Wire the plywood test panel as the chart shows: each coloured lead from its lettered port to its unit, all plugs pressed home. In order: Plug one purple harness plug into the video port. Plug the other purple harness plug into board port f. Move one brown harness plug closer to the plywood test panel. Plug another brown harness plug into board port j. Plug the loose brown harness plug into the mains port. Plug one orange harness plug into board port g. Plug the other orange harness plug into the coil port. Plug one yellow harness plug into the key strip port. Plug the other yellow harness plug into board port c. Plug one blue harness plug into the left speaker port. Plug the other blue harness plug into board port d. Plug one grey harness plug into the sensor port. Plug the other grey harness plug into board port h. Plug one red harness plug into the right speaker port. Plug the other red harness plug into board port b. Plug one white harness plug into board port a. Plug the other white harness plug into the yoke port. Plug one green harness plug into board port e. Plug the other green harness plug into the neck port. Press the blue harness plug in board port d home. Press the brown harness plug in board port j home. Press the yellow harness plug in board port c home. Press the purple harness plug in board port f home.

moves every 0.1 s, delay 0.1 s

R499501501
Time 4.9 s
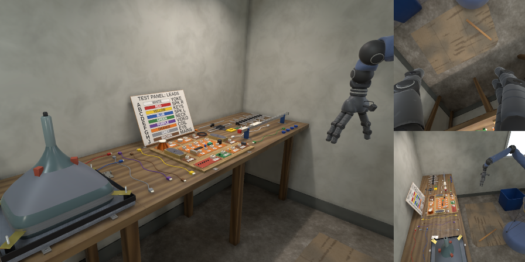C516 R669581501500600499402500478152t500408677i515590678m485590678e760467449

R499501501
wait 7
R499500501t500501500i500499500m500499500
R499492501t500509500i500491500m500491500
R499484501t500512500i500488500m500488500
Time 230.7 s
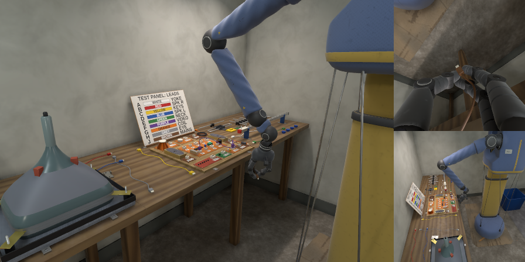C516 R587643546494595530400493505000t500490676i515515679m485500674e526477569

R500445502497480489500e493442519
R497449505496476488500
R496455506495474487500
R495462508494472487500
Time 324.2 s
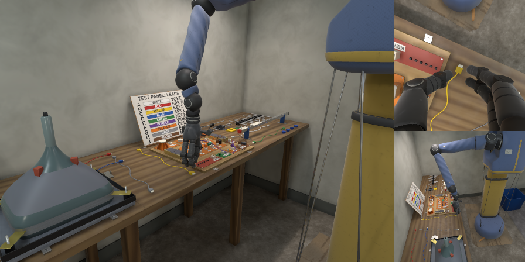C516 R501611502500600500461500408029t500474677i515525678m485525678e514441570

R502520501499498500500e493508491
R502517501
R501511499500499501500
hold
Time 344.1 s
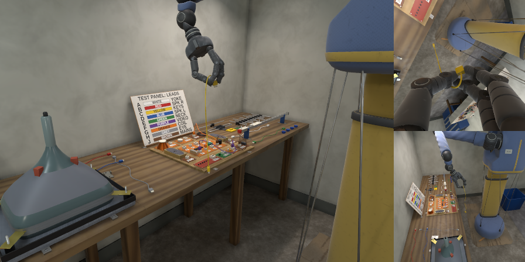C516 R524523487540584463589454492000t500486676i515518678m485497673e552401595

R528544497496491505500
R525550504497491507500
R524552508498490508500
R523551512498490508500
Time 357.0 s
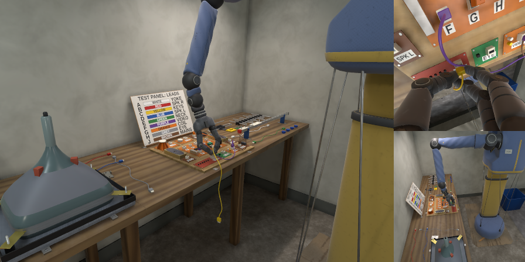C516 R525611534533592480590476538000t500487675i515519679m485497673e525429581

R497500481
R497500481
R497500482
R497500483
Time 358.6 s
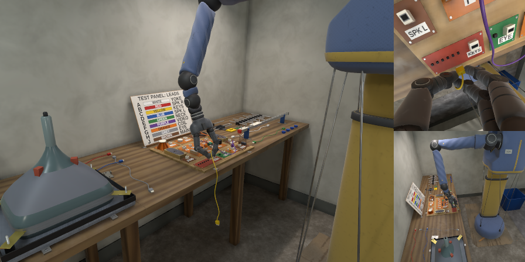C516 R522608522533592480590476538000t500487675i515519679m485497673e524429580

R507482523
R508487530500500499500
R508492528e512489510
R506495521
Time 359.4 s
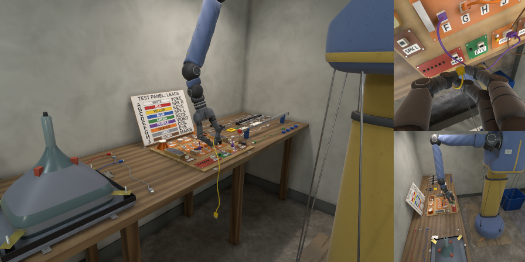C516 R525600536534592480589475537000t500487675i515519679m485497673e531421585

hold
hold
hold
hold
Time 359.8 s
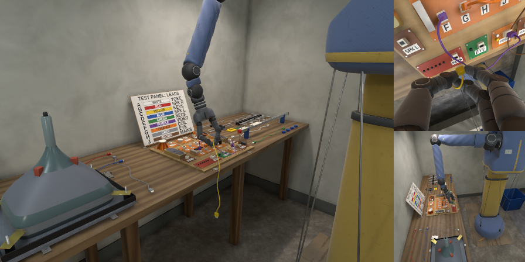C516 R525600536534592480589475537000t500487675i515519679m485497673e531421585

hold
hold
hold
hold
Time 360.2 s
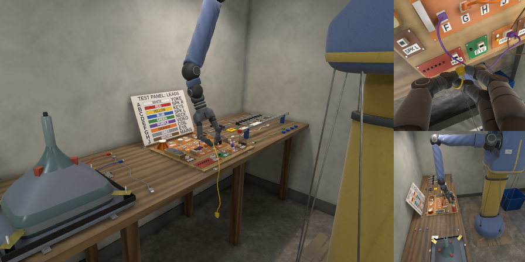C516 R525600536534592480589475537000t500487675i515519679m485497673e531421585

hold
hold
hold
R501505503
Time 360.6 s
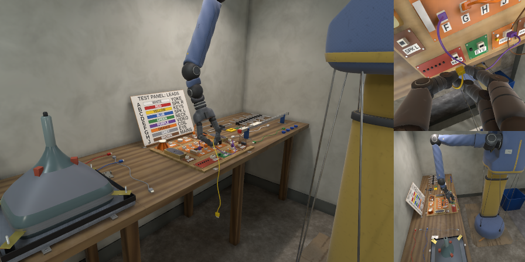C516 R525600536534592480589475537000t500487675i515519679m485497673e531421585

R500511506
R499517508
R499520508500501501500
R502518503
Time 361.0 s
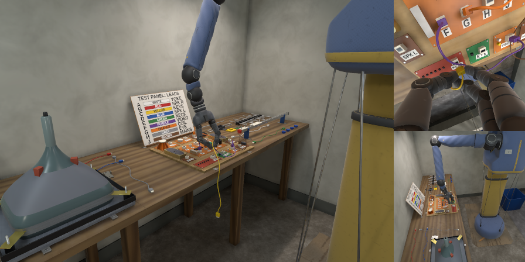C516 R524606539534592480590475537000t500487675i515519679m485497673e528425583

R504514500
R504509496
R503506494
R501504491
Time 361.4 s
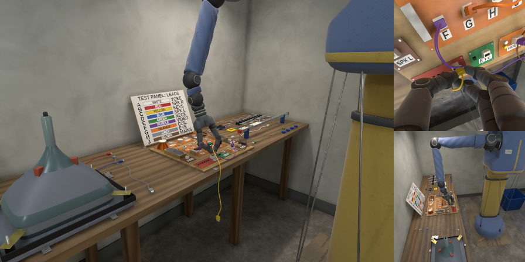C516 R525611538533592480590476537000t500487675i515519679m485497673e526428582

R499502488
R498500486
R498500484
R498500483
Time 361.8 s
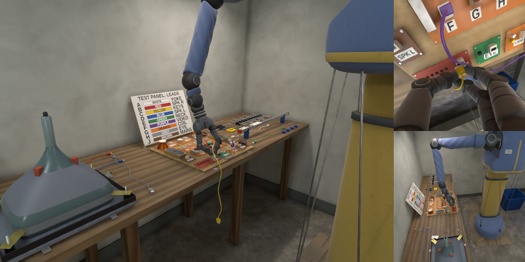C516 R524611532533592480590476537000t500488675i515519679m485497673e525430581

R498500482
R497500482
R497500482
R497500482
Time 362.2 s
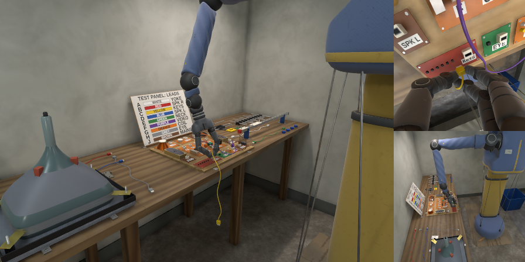C516 R523611525533592480590476537000t500488675i515519679m485497673e523432579

R498500483
R498500486
R499500490
R500500494
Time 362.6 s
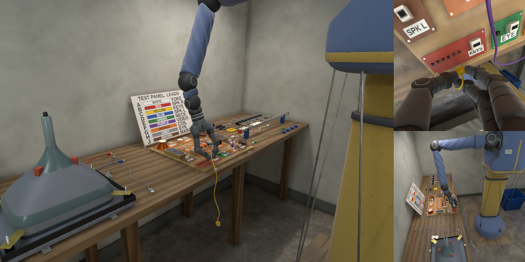C516 R521611519533592480590476537000t500488675i515519679m485497673e522434578

hold
hold
hold
hold
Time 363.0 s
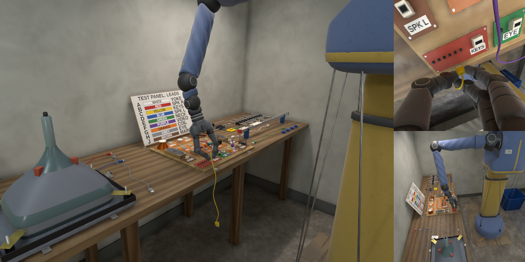C516 R521611519533592480590476537000t500488675i515519679m485497673e522434578

hold
R501494501
R502487503
R503481510
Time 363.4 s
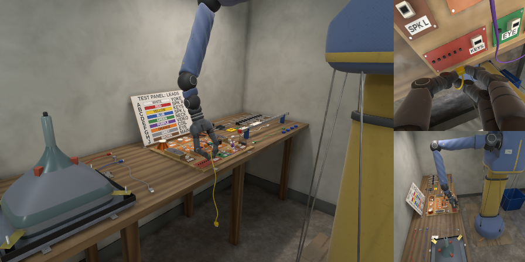C516 R521608519533592480590476537000t500488675i515519679m485497673e523432579

R505480517
R507483528
R509488535499499499500
R508493532
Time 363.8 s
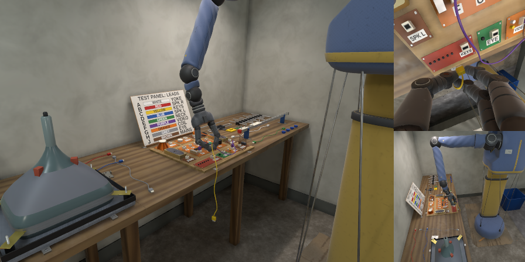C516 R524601530533592480590476537000t500488675i515519679m485497673e528423583

R506495524
R504498512
R502499504
hold
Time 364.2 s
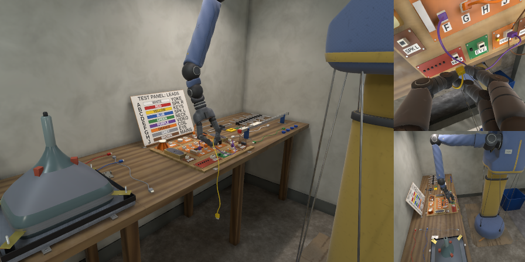C516 R525600536534592479589476538000t500488675i515519679m485497673e530420585

hold
hold
hold
hold
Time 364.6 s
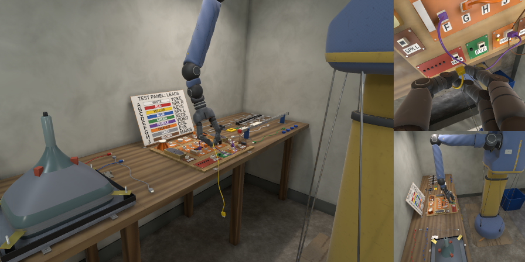C516 R525600536534592480589476538000t500488675i515519679m485497673e530420585

hold
hold
hold
hold
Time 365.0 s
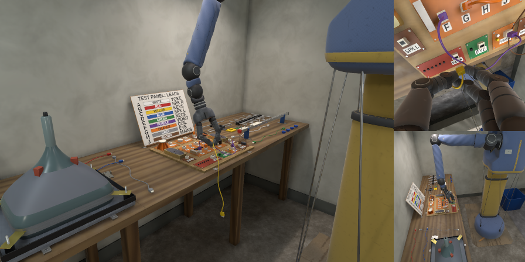C516 R525600536534592480589476538000t500488675i515519679m485497673e530421585

hold
hold
hold
hold
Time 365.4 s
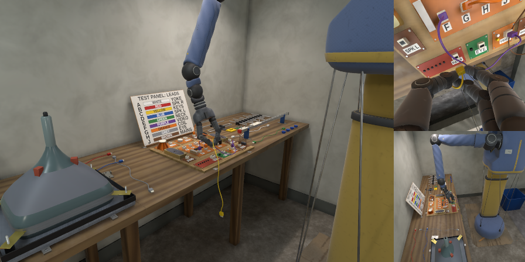C516 R525600536534592480589476538000t500488675i515519679m485497673e530421585

hold
hold
hold
hold
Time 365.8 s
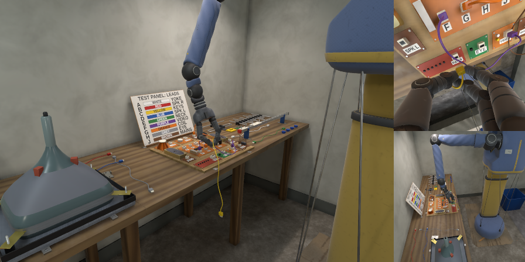C516 R525600536534592480589476538000t500488675i515519679m485497673e530421585

hold
hold
hold
hold
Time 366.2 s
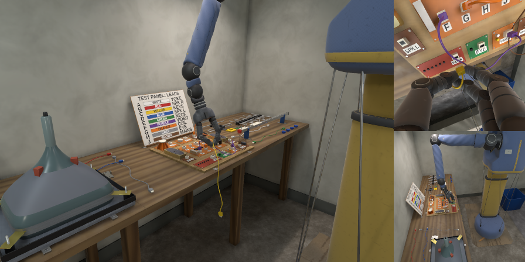C516 R525600536534592480589476538000t500488675i515519679m485497673e530421585

R501506503
R500512506501501501500
R499518508
R499520508
R502518503
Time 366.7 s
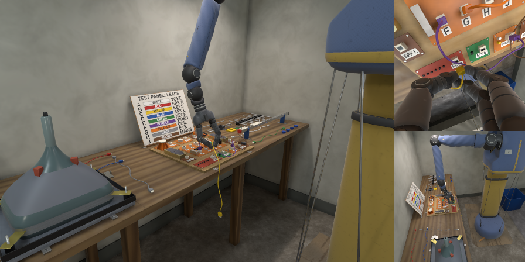C516 R524605538533592480590476537000t500488675i515519679m485497673e528425583

R504514499
R504509494
R502505491
R500502488
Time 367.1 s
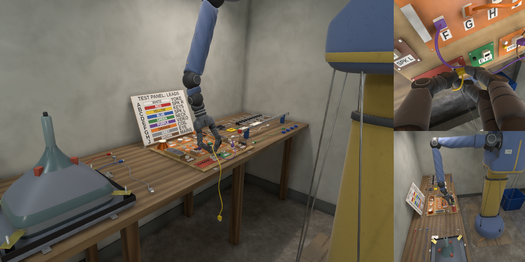C516 R525611538533592480590476537000t500488675i515519679m485497673e526428581

R498501486501500500500
R498501484
R498500482
R497500481
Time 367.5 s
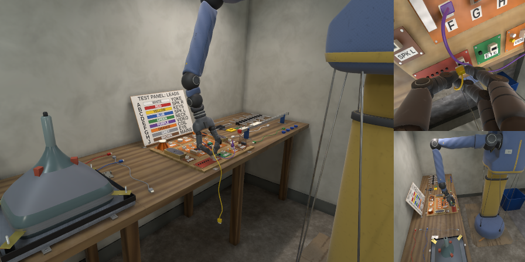C516 R524611532533592481590475537000t500488675i515519679m485497673e524430580

R497500481
R497500482
R497500482
R497500481
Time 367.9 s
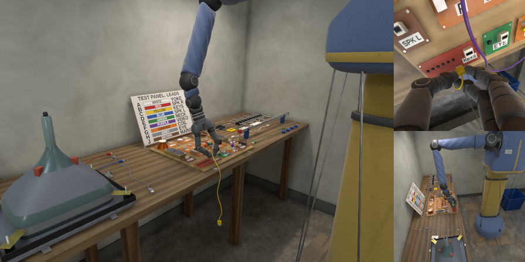C516 R522611524533592481590475537000t500488675i515519679m485497673e522433578

R498500481
R499500485
R499500489
hold
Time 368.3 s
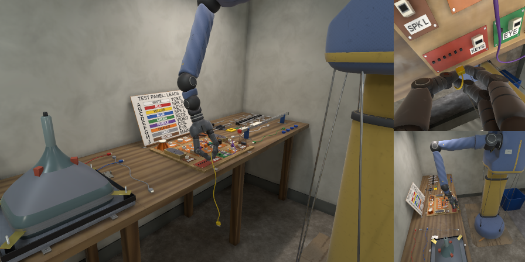C516 R521611517533592481590475537000t500488675i515519679m485497673e521435577

R501500498
hold
hold
hold
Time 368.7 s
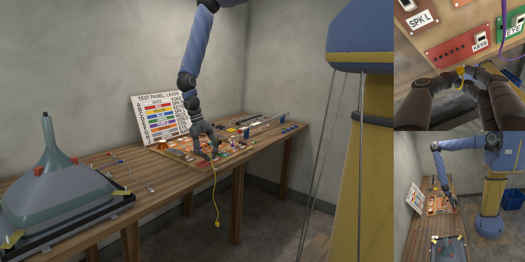C516 R521611516533592481590475537000t500488675i515519679m485497673e521435577

hold
hold
R501496501
R501490502
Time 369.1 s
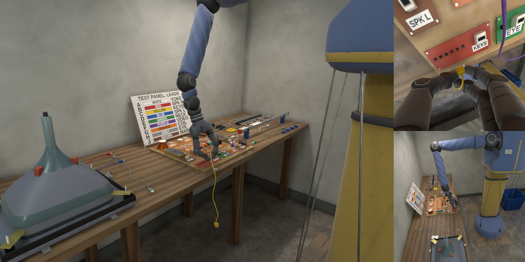C516 R521611516533592481590475537000t500488675i515519679m485497673e521435577

R502484505
R504481510
R506483519499499500500
R506488527
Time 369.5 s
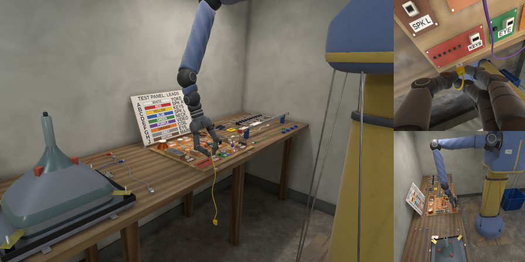C516 R521605519533592481590475537000t500488675i515519679m485497673e524430580

R507492532
R508494532e513488511
R507496527
R505497518
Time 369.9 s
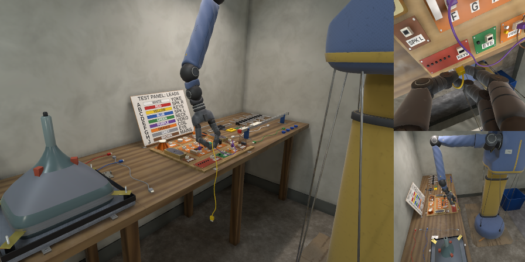C516 R524601532533592480589476538000t500488675i515519679m485497673e530422585

R503498510
hold
hold
hold
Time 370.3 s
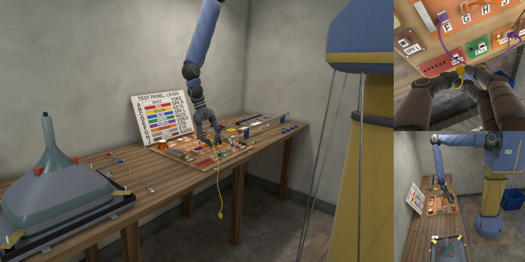C516 R525600536533592480589476538000t500488675i515519679m485497673e531421585

hold
R502500500
hold
hold
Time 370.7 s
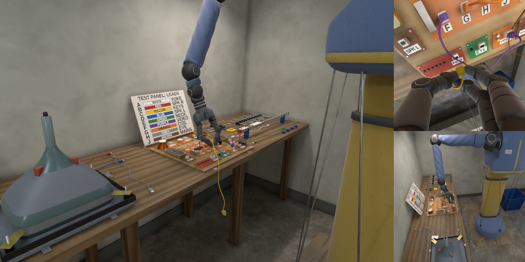C516 R525600536533592480589476538000t500488675i515519679m485497673e531421585

hold
hold
hold
hold
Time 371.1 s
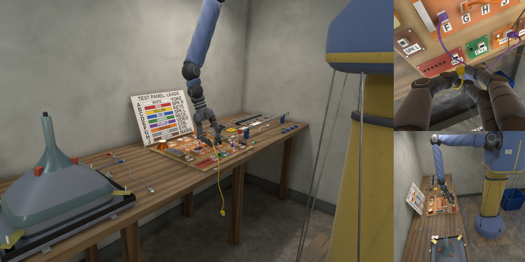C516 R525600536533592480589476538000t500488675i515519679m485497673e531421585

hold
hold
hold
hold
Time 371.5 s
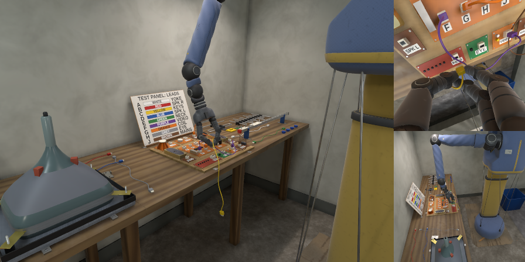C516 R525600536533592480589476538000t500488675i515519679m485497673e531421585

hold
hold
hold
hold
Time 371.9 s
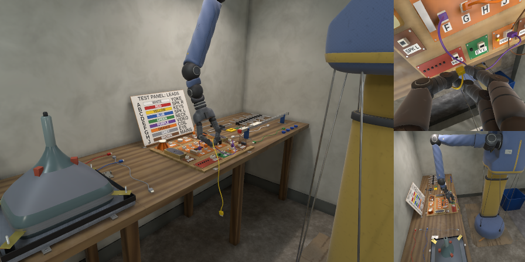C516 R525600536533592480589476538000t500488675i515519679m485497673e531421585

hold
hold
hold
hold
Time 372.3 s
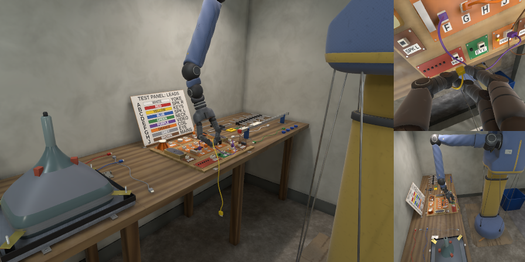C516 R525600536533592480589476538000t500488675i515519679m485497673e531421585

hold
R500505503
R500511506
R500517508
R501519509
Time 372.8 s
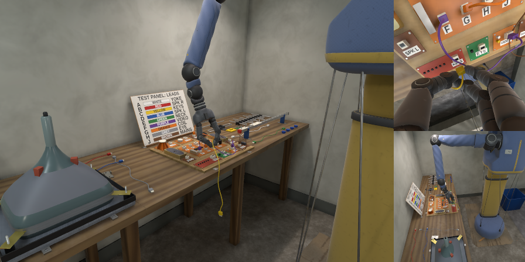C516 R525603537533592480589476538000t500488675i515519679m485497673e529423584

R502517505
R504514500
R504510496
R503507494
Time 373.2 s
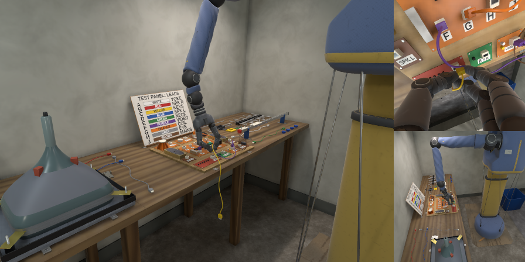C516 R525610539534592480589475538000t500488675i515519679m485497673e527428582

R501503492
R500501490
R499500487
R499500485
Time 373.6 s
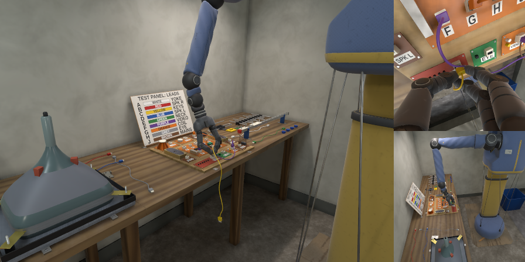C516 R525611535533592480589476538000t500488675i515519679m485497673e525429581

R499501483
R498500483
R498500482
R498500482
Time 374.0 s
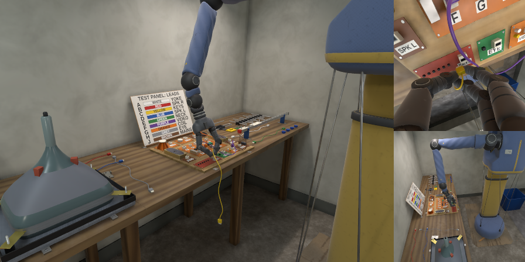C516 R524611529533592480589476538000t500488675i515519679m485497673e524431580

R498500482
R498500483
R498500483
R498500483
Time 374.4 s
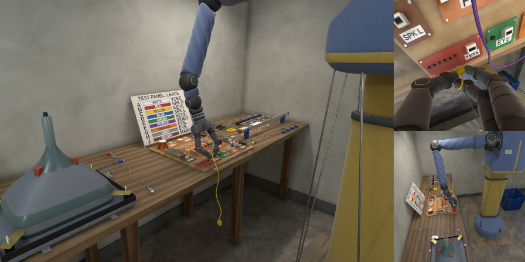C516 R522611521533592480589476538000t500488675i515519679m485497673e522433578

R499500486
R499500490
R500500495
hold
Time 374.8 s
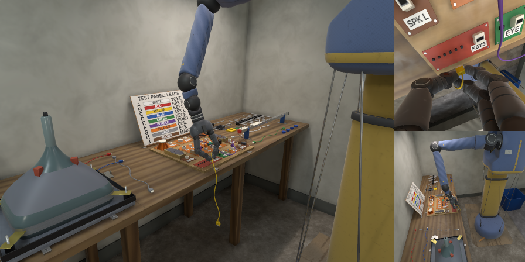C516 R521611516533592480589476538000t500488675i515519679m485497673e521435577

hold
hold
hold
hold
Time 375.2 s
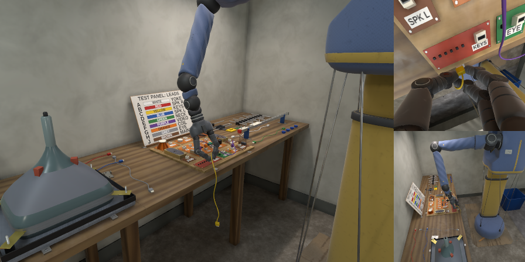C516 R521611516533592480589476538000t500488675i515519679m485497673e521435577

R501496501
R502490502
R503483506
R504480511
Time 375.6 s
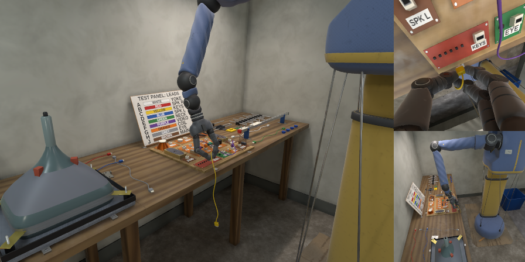C516 R521608517533592480589476538000t500488675i515519679m485497673e523432579

R505483520
R505489527500501500500
R506493532
R507494532
